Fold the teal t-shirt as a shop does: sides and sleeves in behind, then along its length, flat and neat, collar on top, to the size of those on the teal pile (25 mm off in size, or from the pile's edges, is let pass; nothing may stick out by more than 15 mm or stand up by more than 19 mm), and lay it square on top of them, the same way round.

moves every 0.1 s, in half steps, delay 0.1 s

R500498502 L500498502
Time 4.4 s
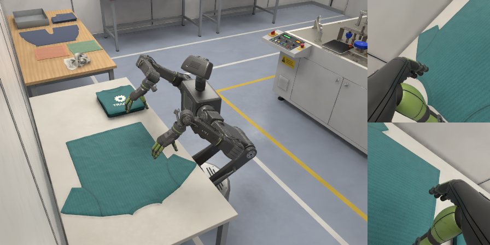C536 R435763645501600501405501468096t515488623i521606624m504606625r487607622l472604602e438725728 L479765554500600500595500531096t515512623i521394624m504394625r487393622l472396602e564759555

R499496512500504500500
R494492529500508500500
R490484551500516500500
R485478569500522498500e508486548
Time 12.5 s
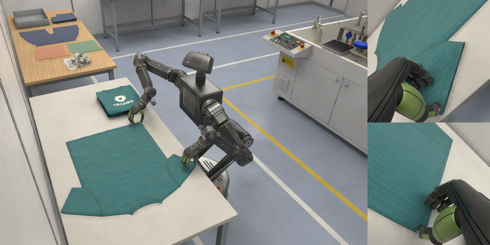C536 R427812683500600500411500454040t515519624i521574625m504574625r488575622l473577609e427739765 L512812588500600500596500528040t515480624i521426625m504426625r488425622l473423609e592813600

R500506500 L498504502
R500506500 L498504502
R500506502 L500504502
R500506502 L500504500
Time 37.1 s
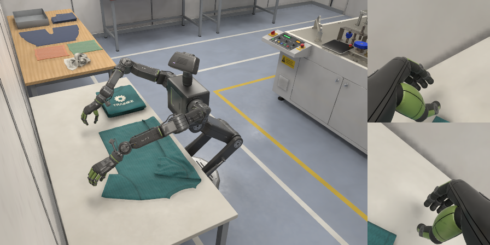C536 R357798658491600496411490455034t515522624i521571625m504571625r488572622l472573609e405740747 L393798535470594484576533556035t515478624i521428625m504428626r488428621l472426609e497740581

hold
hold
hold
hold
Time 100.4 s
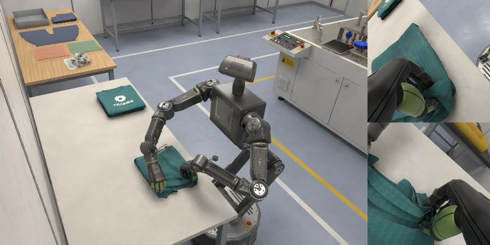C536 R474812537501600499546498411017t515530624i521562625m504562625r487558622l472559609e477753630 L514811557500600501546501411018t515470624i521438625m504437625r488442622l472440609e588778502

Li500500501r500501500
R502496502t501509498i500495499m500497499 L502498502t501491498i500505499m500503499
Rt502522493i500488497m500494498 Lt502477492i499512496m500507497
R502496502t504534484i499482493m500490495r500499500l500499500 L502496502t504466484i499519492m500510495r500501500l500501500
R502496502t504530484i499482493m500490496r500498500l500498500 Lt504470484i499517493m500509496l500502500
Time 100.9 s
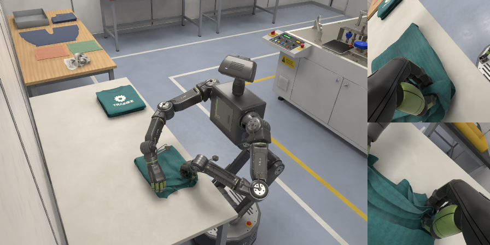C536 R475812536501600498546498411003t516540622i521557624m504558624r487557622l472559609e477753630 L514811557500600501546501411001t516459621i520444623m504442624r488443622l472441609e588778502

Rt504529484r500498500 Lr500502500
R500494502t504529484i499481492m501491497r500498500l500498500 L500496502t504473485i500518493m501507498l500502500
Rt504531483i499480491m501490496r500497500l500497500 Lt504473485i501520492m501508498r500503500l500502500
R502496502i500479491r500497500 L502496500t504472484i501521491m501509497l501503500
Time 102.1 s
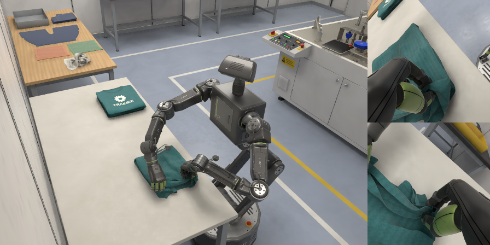C536 R475811536501600498546498411001t516540623i520557626m505555625r487550622l472552610e477752630 L514811556500600501546501411000t516457622i520444625m505445624r488450622l472448609e589777502

R498480504506502504500i499476489m499488495r500499500 L500482504506500504500
R496472506510500505500 L501472508508500505500t504468482
R495464508513500507500t504536480i497476489r500499500l500499500 L501466510508500505500
R493462511513500507500t504537479r500499500 L499464512508500503500r500501500
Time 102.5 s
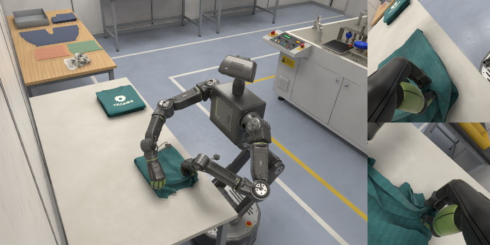C536 R474806537498600504546504411001t516539623i522557626m502553625r487549621l472551609e477749628 L514806557496600506546507412000t516457622i520443626m505445624r488450622l472448609e590777502

R491462513511500507500i498475488m502489494 L497464514508500503500m500511496
R491464515510500505500r500499500l500499500 L497466518508500505500m500511495l500501500
R489466517508500503500m503488494 L498468520508500505500
R487466519508500503500 L496468520508500503500i499525489m500511495r500501499
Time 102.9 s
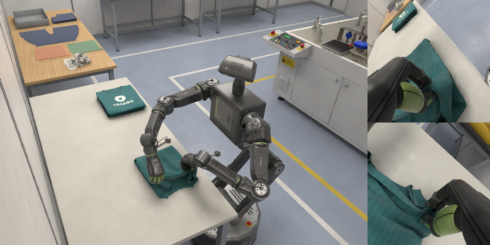C536 R471799540493599512545514412000t516539623i520557626m502553625r487548621l472550610e477742627 L513799560493599512546514412000t516457622i520443626m505446625r488450622l472449609e589776501

R487468519506500504500 L496470520508500503500t505468481
R489476515506500504500m499488494 L497476518506500504500t504467481
R493484513 L497482512504500502500i497525488m501511494r500501500l500501500
R496490506 L498490506r500502500
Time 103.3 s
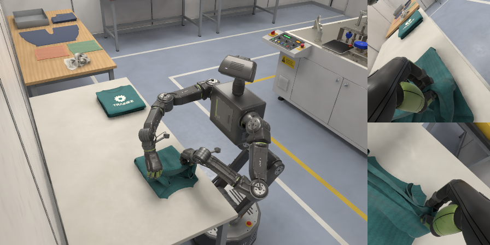C536 R469793543491598517545519413000t516539623i520557626m505553625r487548621l472549610e477737627 L512793564490598517545520413000t517457622i523444626m504446625r487451621l472449609e587776502

R498494504 L500496504m501512494
hold
Rt505538479
Lt505466480i498526488
Ri499474488 L502498502
Rr500499500
Ll500501500
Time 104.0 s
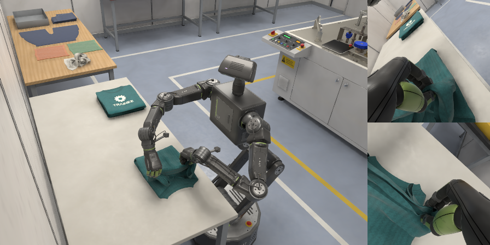C536 R468793543491598517545519413000t516540624i521557626m503553625r487548621l472549610e477737628 L512793564491598518545520413000t516457622i521444626m503447625r487452622l472450609e586776502

Rt505538478m502488494
hold
hold
hold
hold
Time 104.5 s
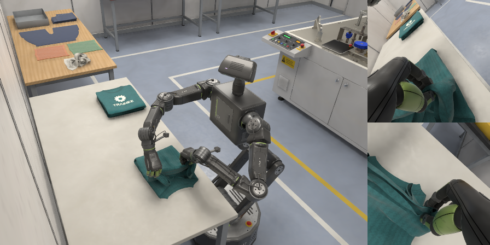C536 R468793543491598517545519413000t517540624i521557626m506553626r487547621l472549610e477737628 L512793564491598518545520413000t516457622i521444626m503447625r487452622l472451609e586776502

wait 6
R497490512 L497490512
R494482525 L490482525498500500500
R487472537498500500500 L483472537
R481464546 L477464546498500498500
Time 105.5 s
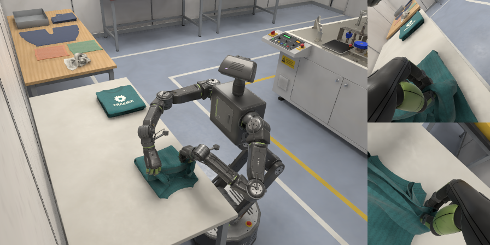C536 R467791546491598517545519413000t517539624i521557626m506553626r487547621l472549610e475736630 L510790567491598517545520413000t516457622i521444626m503447625r487452622l472451609e583776502

R480460550498500498500 L476462550496500498500
R482462548496500498500 L476464550496500498500
R482464548 L478464550
R482464550498500498500 L478464550498500500500
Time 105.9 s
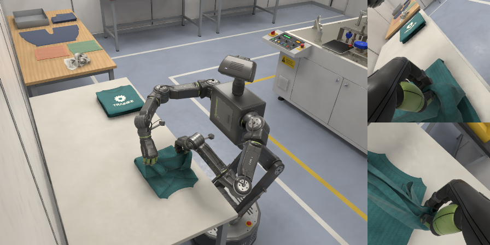C536 R462783556492599514545517412000t517540624i521557626m506553626r487547621l472549610e471732641 L504783578492599515545517413000t516457622i521444626m503446625r487452622l472451609e569774506

R480464552498500498500 L478464550496500498500r500501500
R480464550498500498500 L476464550
R480464550496500498500 L476464552496500498500
R480466550496500496500 L478464552496498498500
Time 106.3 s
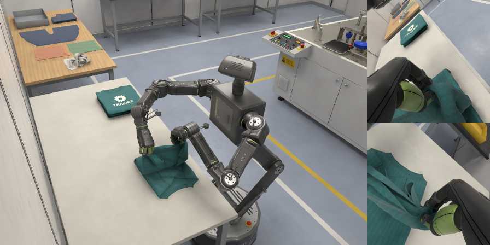C536 R457775567493599513545514412000t517540624i521557626m506553626r487547621l472549610e468729651 L499775588494599513546514412000t516457622i521444626m503446625r487453622l472451609e554770511

R478466552496500496500 L478464550496498498500
R478466552496500498500 L478466550496500498500
R478466550496500498500 L478468550494500498500
R478466550496500498500 L478468552494500498500
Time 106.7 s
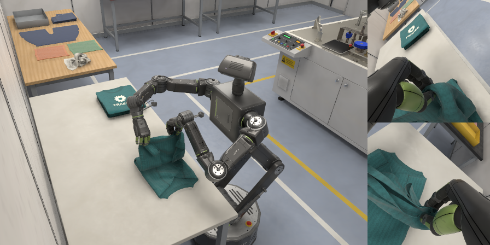C536 R452768578495599509546510412000t517540624i521557626m506553626r487547621l472549610e467728662 L493768599496600509546510412000t516457622i521444627m503446625r487453622l472451609e541764519

R478468550496500498500 L478466550496500498500
R478470550496500496500 L480468548498500498500
R483474539 L483474539498500498500
R488482527498500500500 L490482527498500500500
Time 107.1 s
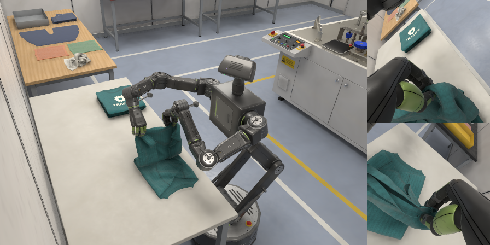C536 R446762588497600505546506411000t517540624i521557626m506553626r487547621l472549610e467727670 L488762610497600505546506412000t516457622i521444627m503446625r487453622l472451609e530756529

R495490512 L497490512
hold
hold
hold
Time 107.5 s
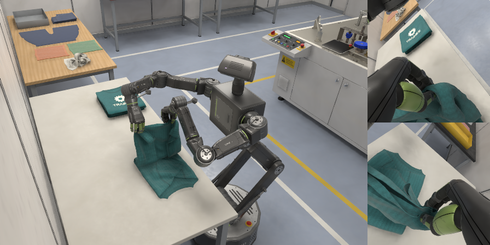C536 R445760591497600504546505411000t517540624i521557626m506553626r487547621l472549610e467726673 L486760612497600504546505412000t516457622i521444627m503446625r487453622l472451609e528753533

hold
hold
R504498498 L504498498
L506498496
R506498498
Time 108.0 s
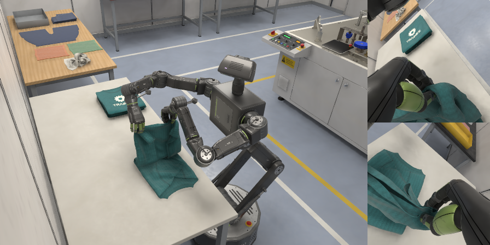C536 R445760591497600504546505411000t517540624i521557626m506553626r487547621l472549610e467726673 L486760612497600505546505412000t516457622i521444627m503446625r487453622l472451609e528753532

hold
hold
R502496500
hold
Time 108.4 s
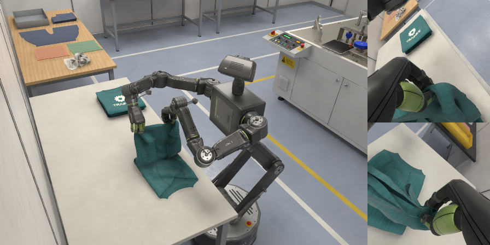C536 R445760590497600505546505411000t517540624i521557626m506553626r487547621l472549610e467726673 L487761612497600505546505412000t516457622i521444627m503446625r487453622l472451609e528753532

hold
hold
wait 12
R498488506 L496488506498500500500
R491478515498500498500 L491476517
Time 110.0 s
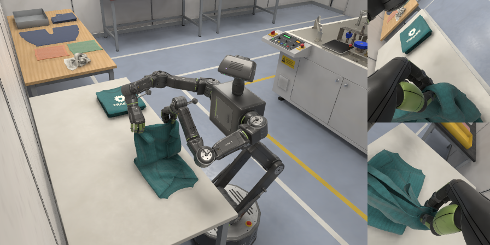C536 R445760590497600505546505411000t517540624i521557626m506553626r487547621l472549610e467726673 L487761612497600505546505412000t516457622i521444627m503446625r487453622l472451609e528753532

R482466527 L484466527498500498500
R477458536498500498500 L478458534
R477454538 L477454538498502498500e478438534
R477456538498498498500 L477456540e484420525
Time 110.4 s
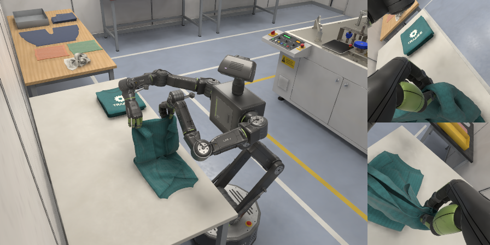C536 R441754596498600503546503411000t517540624i521557626m506553626r487547621l472549610e467724674 L482754617498600503547503412000t516457622i521444627m503446625r487453622l472451609e523746539

R475458538498498498500e502492498 L477458540498500498500e490416529
R473462538498500498500e504486498 L475460540496500498500e493420537
R473468542498500498500 L473466544e494428547
R471470546 L474470548e496436550
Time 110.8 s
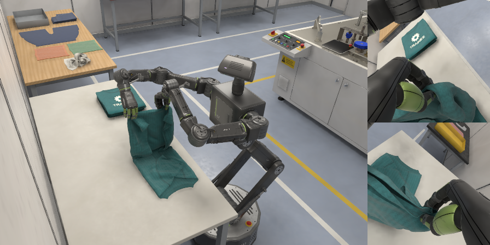C536 R434745604500600501546501411000t517540624i521557626m506553626r487547621l472549610e468721675 L476745626500600500546500411000t516457622i521443627m503446625r487453622l472451609e521728546

R470476548 L472476550500500500500e500442554
R470480548 L472480548e501448560
R472484548 L472484548e503456564
R475492544 L473492546e505466562
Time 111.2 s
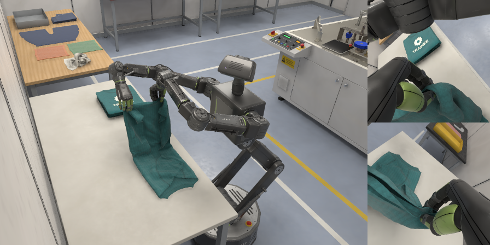C536 R427740615501600500547499412000t517540624i521557626m506553626r487547621l472549610e469718675 L469740637501600499546499411000t516457622i521443627m503446625r487453622l472451609e520715558

R486518525 L486518527e504482532
R496544506 L499544508e502494500
R502548498 L502546496e503498488
R504532496 L504532496e502498494
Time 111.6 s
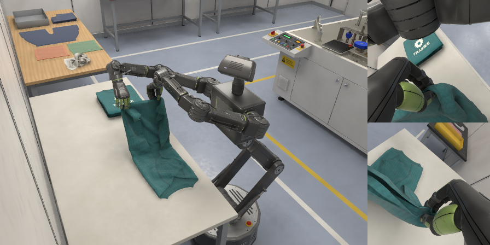C536 R423744621501600500547500412000t517540624i521557626m506553626r487547621l472549610e468720676 L464744643501600499546499411000t516457622i521443627m503446625r487453622l472451609e521710565

R504516500 L506516498
hold
L504498500
hold
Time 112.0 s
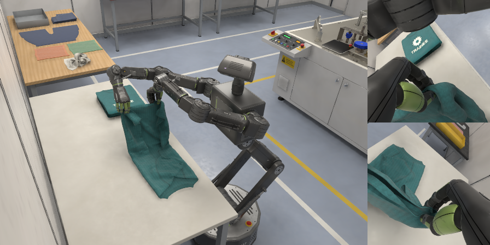C536 R423749621500600500547500411000t517540624i521557626m506553626r487547621l472549610e468722678 L464749643500600499546499411000t516457622i521443627m503446625r487453622l472451609e522710563

hold
hold
R504496498 L504498500
hold
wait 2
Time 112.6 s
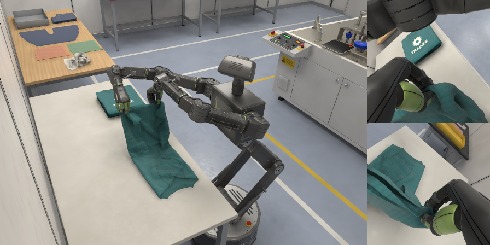C536 R423749621500600500547500412000t517540624i521557626m506553626r487547621l472549610e468722678 L464749643500600499546499411000t516457622i521443627m503446625r487453622l472451609e521710563

hold
R504498498
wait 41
R509496489 L507498489502498502500
R516498477502498502500 L512498479
R525498460504496504500 L519498464504498502500
R530500452504496504500 L523500456506496502500e512494443
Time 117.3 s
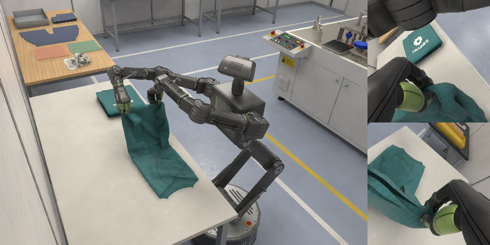C536 R424749619500600501547500412000t517540624i521557626m506553626r487547621l472549610e468722678 L465749641500600500547500412000t516457622i521443627m503446625r487453622l472451609e522709560

R530502450506496502500 L524502452506496504500
R530504450506498502500 L527504454504496504500
R530506450504496504500 L527506456504496502500
R530508452504496504500 L527508456506496502500
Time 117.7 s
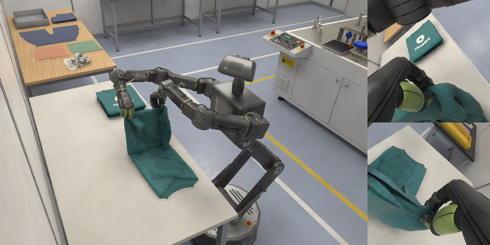C536 R430750608498600505550505413000t517540624i521557626m506553626r487547621l472549610e468722674 L470750631497600505549505413000t516457622i521443627m503446625r487453622l472451609e526708546

R530508452504496504500 L527508454506496502500e524502444
R530508452504496504500 L526510452504496504500
R530514452506498504500 L527512454506498504500
R529520454506500504500 L527520456506500504500
